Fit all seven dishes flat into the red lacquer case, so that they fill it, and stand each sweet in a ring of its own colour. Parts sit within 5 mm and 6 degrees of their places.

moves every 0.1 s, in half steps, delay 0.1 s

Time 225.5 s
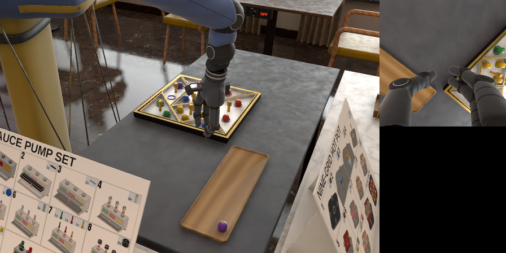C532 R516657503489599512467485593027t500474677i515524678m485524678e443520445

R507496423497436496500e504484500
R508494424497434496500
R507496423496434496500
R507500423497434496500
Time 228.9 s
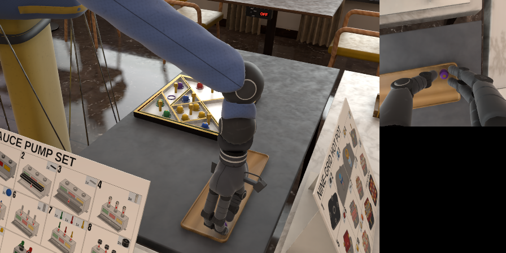C532 R525673422497600496439495421021t500478677i515520678m485522678e437525442

R498500504t500506500i500494500m500495500
Rt500501500i500498500m500495500
Rt500503498i500498498m500499499
R499498502t500506497i500495498m500497498
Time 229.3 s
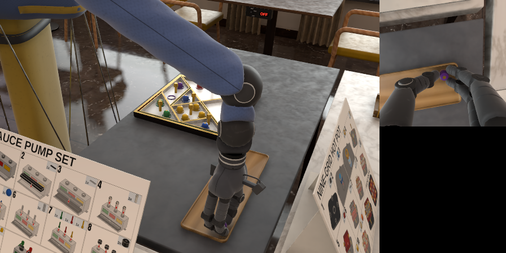C532 R525674422497600496438495421013t500482678i515517679m485518679e438526442

Rt500508497i500495498m500496498
hold
Ri500495498
hold
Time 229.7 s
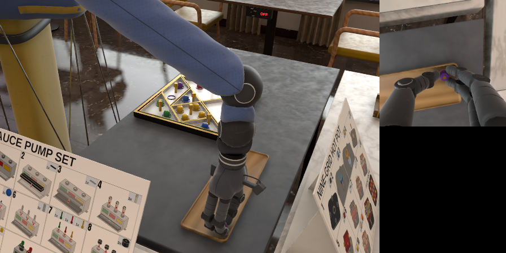C532 R525674422497600496438495421012t500483677i515516678m485518678e438526442

R499490502t500507497m500495498
R499480502
R499460502i500495498
R495442506
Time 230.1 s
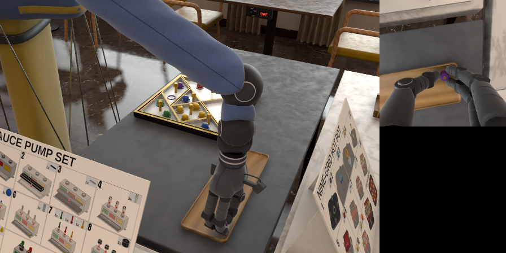C532 R525673422497600496439495421011t500483676i515516678m485518678e437525442

R489424526499500502500i500494498m500494498
R487420554498502504500e483470494
R483442590e492478494
R477474616499502506500
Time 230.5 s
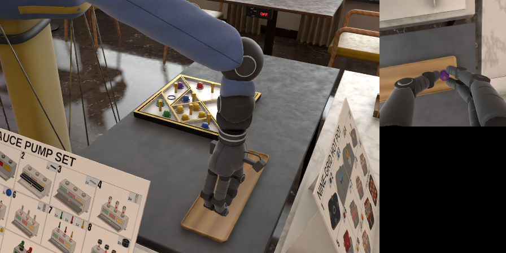C532 R523659427497600495438494422011t500483676i515516678m485518678e431520440

R471494626501504507500
R472500629501504507500
R472498629
R473498627502502505500e533498510
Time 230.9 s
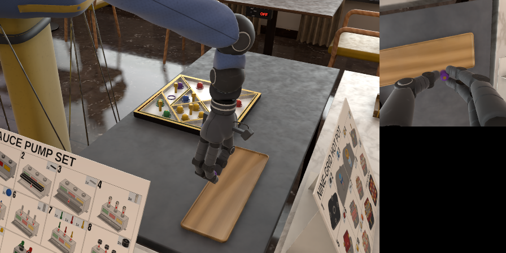C532 R518656452493600494437491423011t500483676i515516678m485518678e430519439

R470498628501504507500
R472496629
R472498629502502505500
R472498629501504507500e557504524
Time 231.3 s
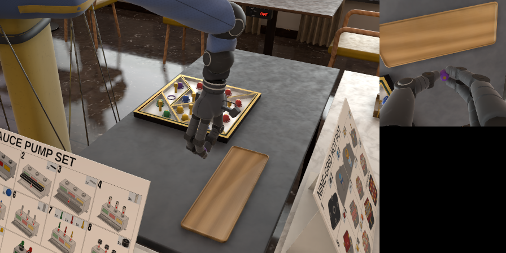C532 R513656478490599494435489424011t500483676i515516678m485518678e436519442

R472498629e566502528
R473498627500504504500e567504531
R470498628501504507500
R470498628
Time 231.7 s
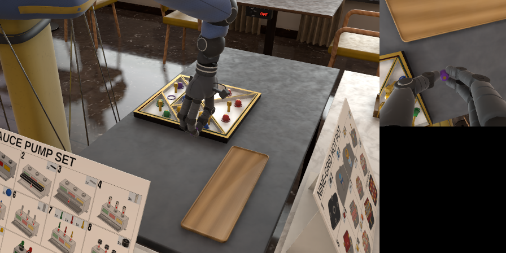C532 R507656505487599494434486426011t500483676i515516678m485518678e449519447

R472498629502502505500
R471498626502504505500e579514552
R471498626501504507500e583514559
R473496627e581512562
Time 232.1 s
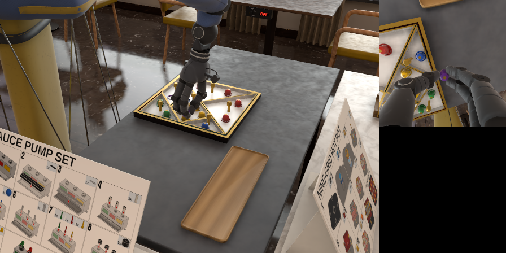C532 R501656531483598494433484428011t500483676i515516678m485518678e465522457

R470498628500502504500
R471496626500504504500
R471498626501504507500
R472500624e574522581
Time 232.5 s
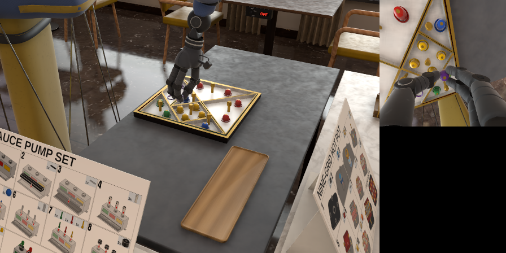C532 R496656558480598493432481429011t500483676i515516678m485518678e484525472

R473502623502502505500e571522586
R475506615e563524585
R478520590501502503500e555506578
R486534556e537502556
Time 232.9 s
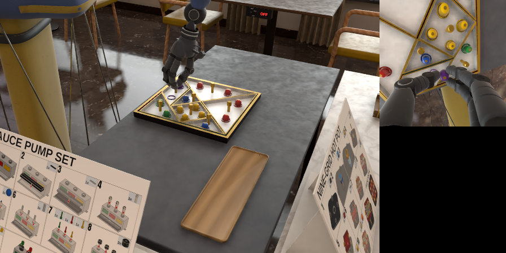C532 R490657583476597494432479430011t500483676i515516678m485518678e500530492

R492534525e514512525
R496524507e499518502
R500512500e496506494
R500504500e496502494
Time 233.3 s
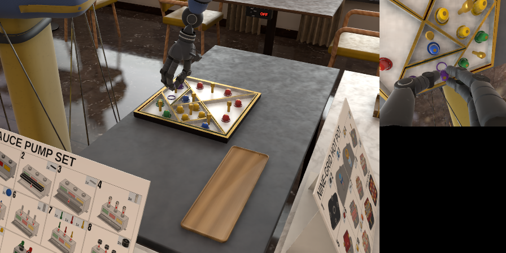C532 R489664590475597494431478431011t500483676i515516678m485518678e506532501

R497500501
R499500502
hold
hold
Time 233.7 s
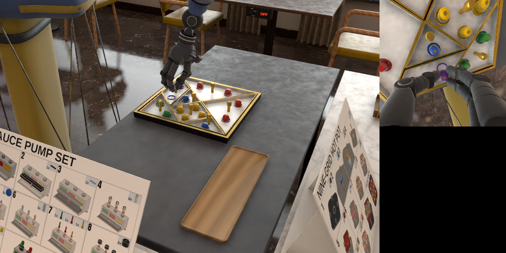C532 R489665590476597495431479430011t500483676i515516678m485518678e506532501

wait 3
R497498501
hold
hold
R497498501
hold
R496500503
R496504503
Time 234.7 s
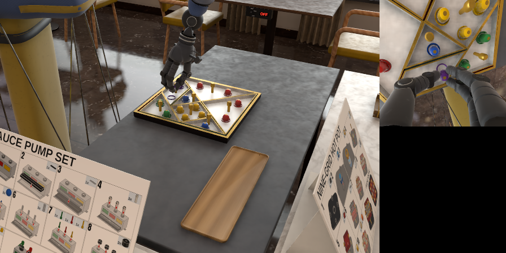C532 R489665590476597495431479430011t500483676i515516678m485518678e505532500

R495510502
R495516502
R496520503
R499518502
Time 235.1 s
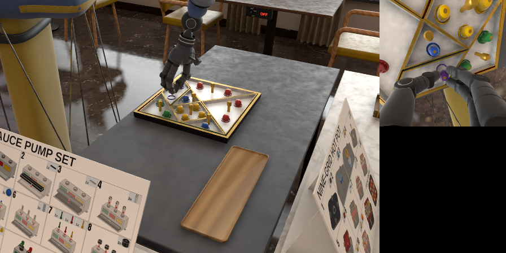C532 R488668590475597495431479430011t500483676i515516678m485518678e505534501

R499514502
R499510502
R496506503t500505498i500496499m500495498
Rt500502500i500499500m500498500
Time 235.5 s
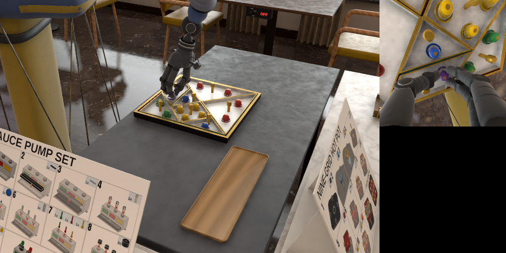C532 R488672590475597494431479431011t500483676i515516678m485518678e505537501

Rt500499500i500501500m500501500
R499498502t500498500i500502500m500502500
Rt500496500i500503500m500503500
Ri500503500m500503500
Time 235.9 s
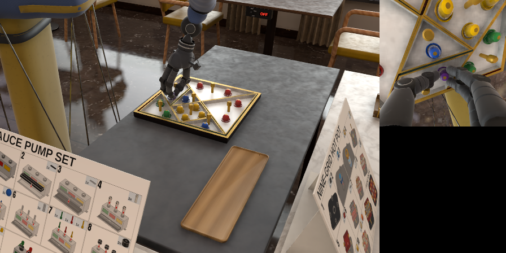C532 R488672590476597495431479430014t500482676i515518678m485520678e505537501

hold
Rt500497500m500499499
Rt500497500
Rm500499500
Rt500497501
hold
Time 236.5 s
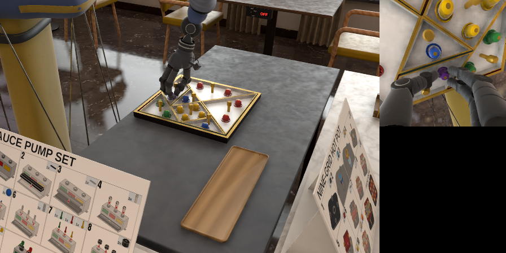C532 R488672590476597495431479430020t500479676i515520678m485521678e505537501

hold
R499492502
R499482502
R499462502i500501500
R499442502
R505416498501500498500e493442479
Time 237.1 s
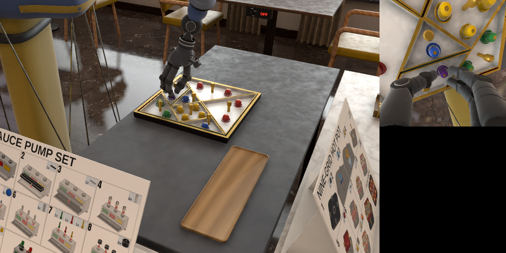C532 R488668590476597495431479430022t500477677i515521678m485521678e505535500

R514400494500500496500e489428472
R538396481502500487500m500501501e479420461
R559406471503500484500t500496500i500504500m500505501
R573412465504500482500t500488500i500513500m500513500
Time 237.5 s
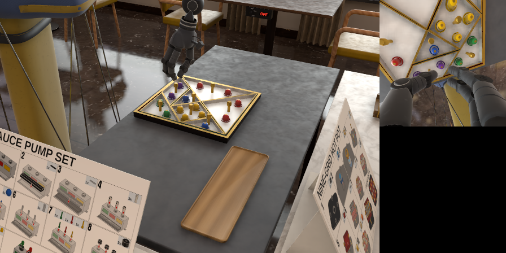C532 R492649588481598496430483430022t500477677i515521678m485521678e503521495

R575418461503500481500t500487500i500513500m500513500
R571422464503500481500e457444452
R564428469502500483500e459450456
R552444476502500487500e469464472
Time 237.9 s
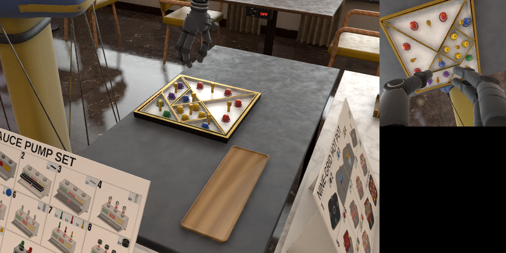C532 R508632580494600499429495430048t500464677i515534678m485534678e494507484

R537458483
R522476491
R511486496
R504492500
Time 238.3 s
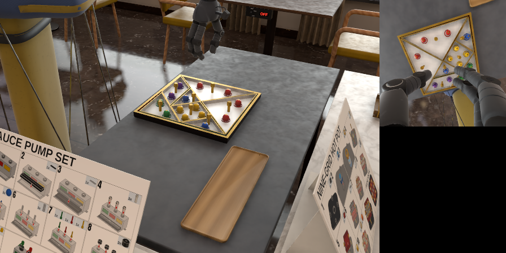C532 R517623576499600500429500430050t500463677i515535678m485535678e490501480

R502494501
hold
hold
R487504498501506498500t500505500i500495500m500495500
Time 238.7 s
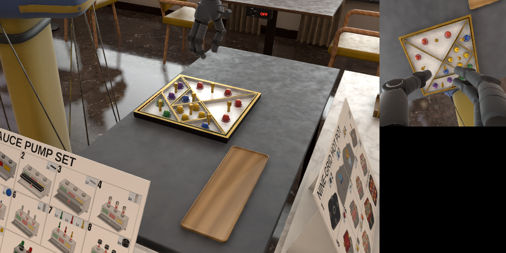C532 R518622575499600500429499430050t500463677i515535678m485535678e489500479

R474510494501514498500t500513500i500487500m500487500
R461516492500530500500m500487500
R455520491498544499500t500502499i500498499m500498499
R452522490498554499500t500505499i500496499m500496499
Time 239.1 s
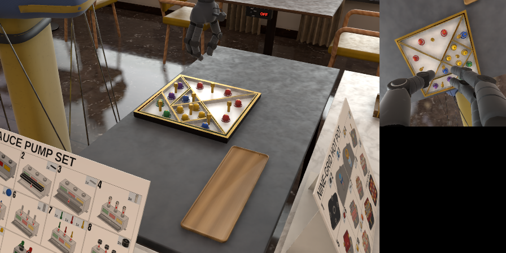C532 R514625574500600500421500439030t500473677i515525678m485525679e487503477

R450524489500560500500t500504500i500496500m500496500e477524473
R448524488500562500500t500502500i500498500m500498500e478522476
R448524488500562500500t500504499i500496499m500496499e479524479
R448524488500562500500t500501500i500499500m500499500e477528475
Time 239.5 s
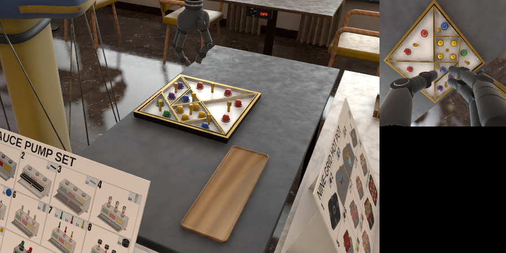C532 R504630571500600500403500476023t500477676i515522678m485522678e484508473

R448528488499562502500t500504499i500498499m500497499e478528476
R448528488499562502500t500500501i500500501m500500501
R453528488500560500500t500501500i500499500m500499500
R450532489500560500500t500499501i500500501m500500501
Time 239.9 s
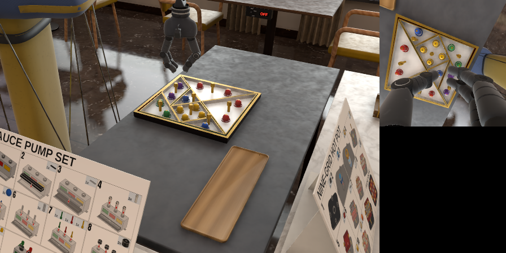C532 R493636568500600500402500522018t500479676i515520677m485520677e481513470

R453534488500562500500e475532479
R456536490500562500500e478530482
R460538491500560500500e478530480
R463544493500556500500
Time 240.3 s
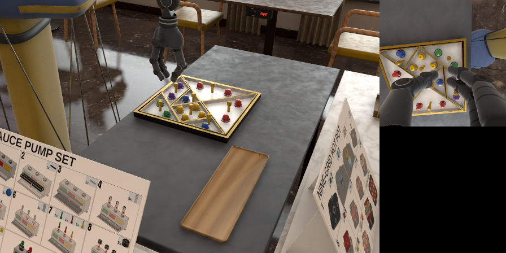C532 R484644565500600500422500562019t500478677i515520678m485520678e477520466

R470548494500552500500
R479552497500534500500
R487550498500514500500
R493534501
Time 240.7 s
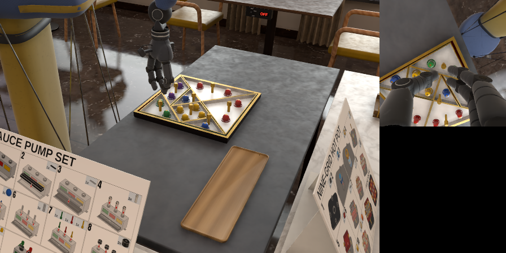C532 R478654563500600500448500585019t500478677i515520678m485520678e475528465

R496518503
R496508503
hold
R499500502
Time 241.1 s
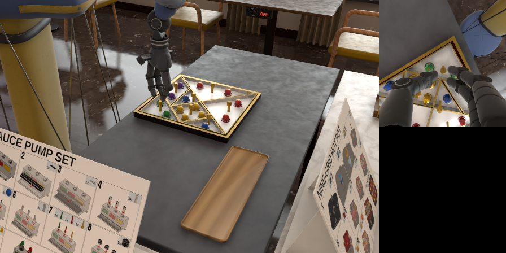C532 R477660563500600500449500586019t500478677i515520678m485520678e475532465

R499498502
hold
hold
R498504504
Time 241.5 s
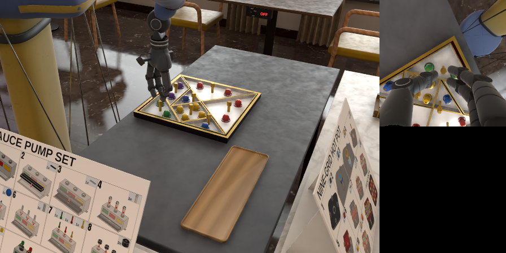C532 R477660563500600500449500586019t500478677i515520678m485520678e475532465

R499510506
R499518506
R498522504e497512501
R496524503e496514500
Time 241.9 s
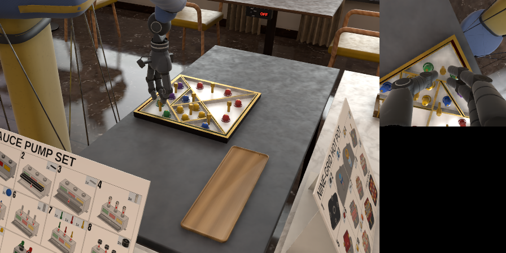C532 R477664564500600500449500586019t500478677i515520678m485520678e475534466

R498520504e495512497
R498512504
R497504505
R495500506
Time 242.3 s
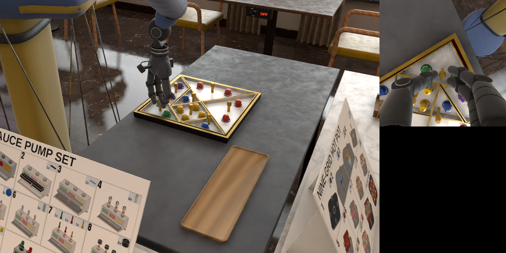C532 R477668564500600500449500586019t500478677i515520678m485520678e476536467

R495498506
R495496506
R495496506
hold
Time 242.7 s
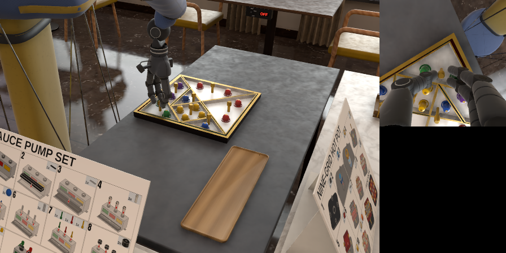C532 R477668565500600500449500586020t500477677i515520678m485520678e477537467

Rt500502499
R498498504
hold
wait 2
R500490500
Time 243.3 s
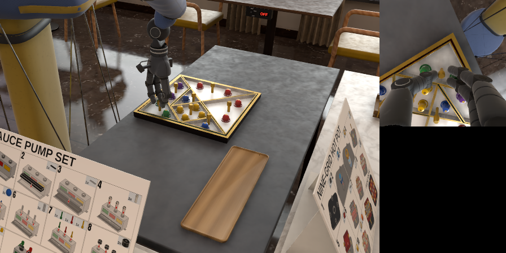C532 R476668565500600500449500586020t500478677i515520678m485520678e477537468

R501482498t500502499
R500468500
R502452501t500501500
R513428506t500499501
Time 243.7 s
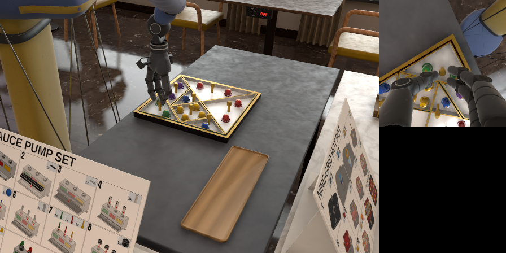C532 R477663565500600500449500586018t500480676i515520678m485520678e476535467

R527408513e509432500
R550408520
R571412528t500496500i500504500m500504500
R582418532t500488500i500512500m500512500
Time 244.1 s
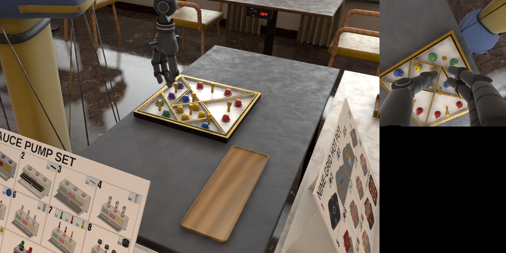C532 R485646567500600500449500586019t500478677i515520678m485520678e479523467

R582422532t500485500i500515500m500515500
R579428530i500511500e523446525
R567436526e520450523
R554446522e518444527
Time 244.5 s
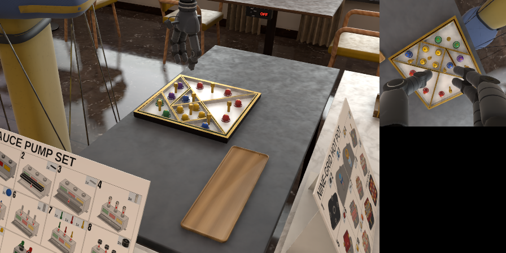C532 R502630573500600500449500586048t500464677i515534678m485534678e485511473

R540460518e514442522
R525474512e506460514
R513486506e499484502
R503492504
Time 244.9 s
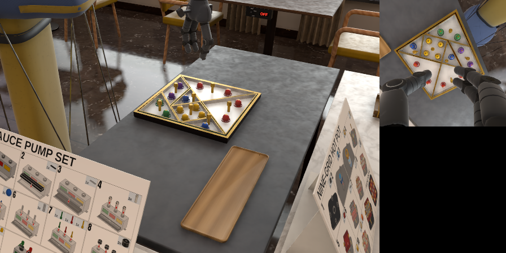C532 R510623576500600500449500586050t500463677i515535678m485535678e488500479

R501494503
hold
hold
hold
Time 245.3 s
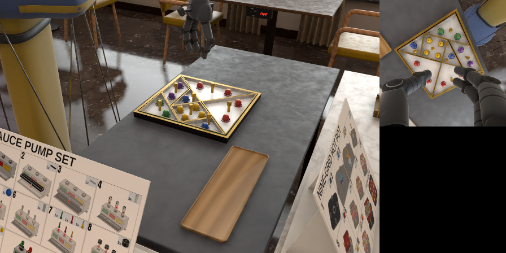C532 R510622576500600500449500586050t500463677i515535678m485535678e489499479

hold
hold
hold
hold
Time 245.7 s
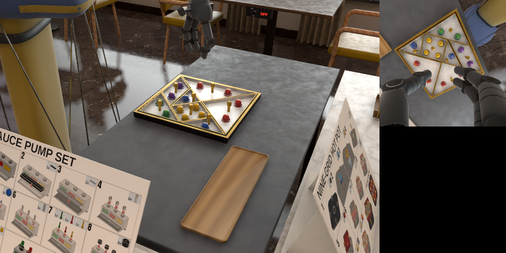C532 R510622576500600500449500586050t500463677i515535678m485535678e489499479

hold
hold
hold
hold
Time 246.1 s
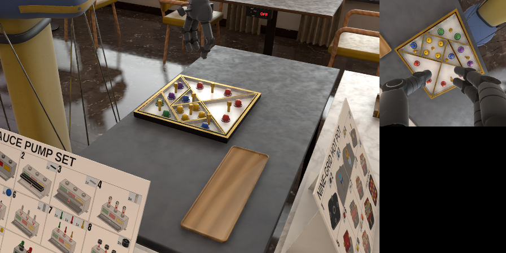C532 R510622576500600500449500586050t500463677i515535678m485535678e489499479

done
